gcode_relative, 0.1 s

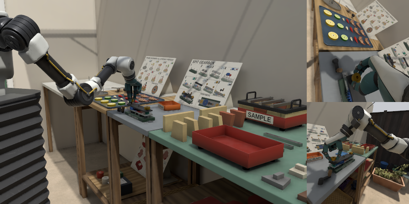R 613 -298 80, 0 0 -100, 99 13 0, 21, tips 15 29 124, 24 64 126, 7 65 125, -10 43 56, -22 42 51. Base. Camera -783 -1009 386, 90 38 -20, 38 -92 -1

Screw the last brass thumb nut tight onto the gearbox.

G91 G1 X0.0 Y0.0 Z0.0 A0.0 B0.0 C-4.5 S6.2
